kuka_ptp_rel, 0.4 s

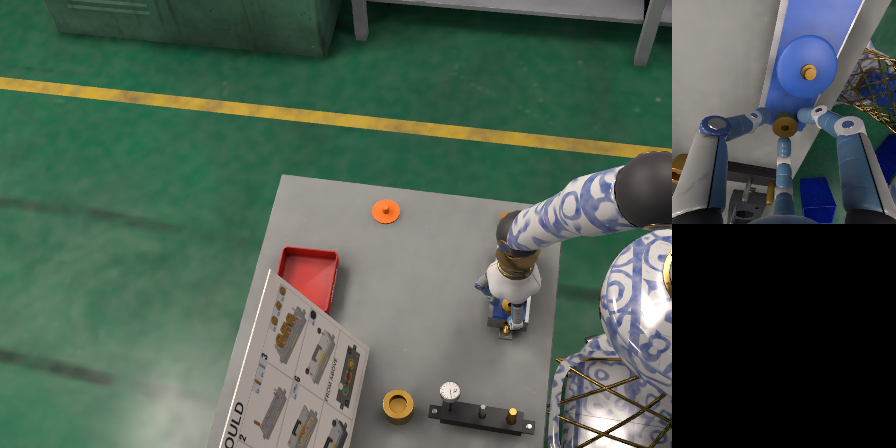R joints -43 35 -39 134 51 27 156, 380 48 71, -1 -1 -100, -97 24 1, 37, tips 0 -26 146, 23 13 146, -23 14 146. Torso joints 582. Base. Camera 417 793 1558, 17 -50 -85, -98 -19 -9

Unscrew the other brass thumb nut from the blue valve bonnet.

GRIP(25.6)
SET_thumb({thumb_x 0.0, thumb_y 5.7, thumb_z 0.0})
SET_index({index_x -4.8, index_y -3.5, index_z 0.1})
SET_middle({middle_x 3.6, middle_y -2.3, middle_z 0.0})
